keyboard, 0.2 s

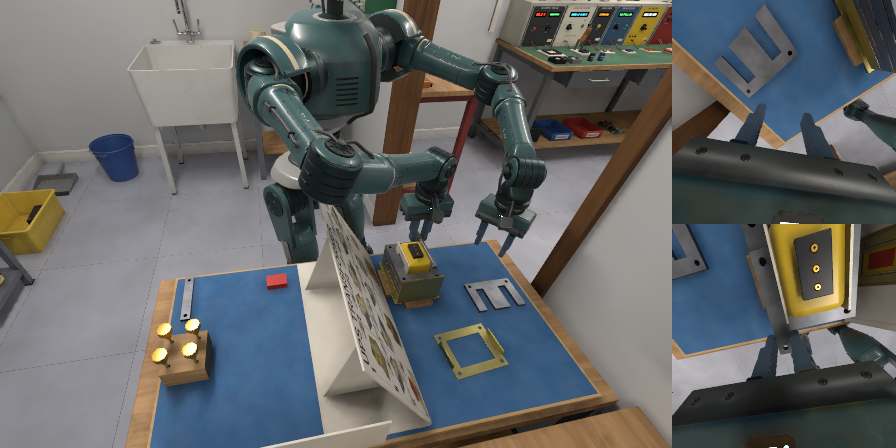R 230 598 640, -1 100 0, -98 -1 -19, 20. L 399 589 603, 0 100 0, -75 0 66, 50. Base. Camera 693, 3 66 75, 100 -4 0

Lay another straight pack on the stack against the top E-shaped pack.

R> f1 z15
